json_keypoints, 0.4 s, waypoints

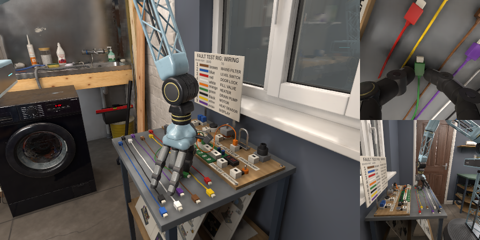R 628 -144 23, 1 0 -100, -86 -51 -1, 12, tips 0 -20 176, 30 110 168, 0 15 178, -30 114 166. Base. Camera 354 -707 447, 40 84 -36, 90 -44 -2
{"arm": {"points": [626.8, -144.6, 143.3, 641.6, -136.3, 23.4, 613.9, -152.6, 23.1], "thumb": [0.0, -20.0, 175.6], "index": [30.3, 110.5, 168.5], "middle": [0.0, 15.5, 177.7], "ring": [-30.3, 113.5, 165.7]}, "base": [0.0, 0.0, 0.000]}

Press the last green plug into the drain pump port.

{"arm": {"points": [627.4, -144.1, 159.1, 635.5, -139.7, 39.0, 618.2, -149.7, 39.2], "thumb": [0.0, -15.9, 174.6], "index": [30.3, 114.4, 166.1], "middle": [0.0, 10.6, 176.3], "ring": [-30.3, 106.5, 170.7]}, "base": [0.2, 0.0, 0.001]}
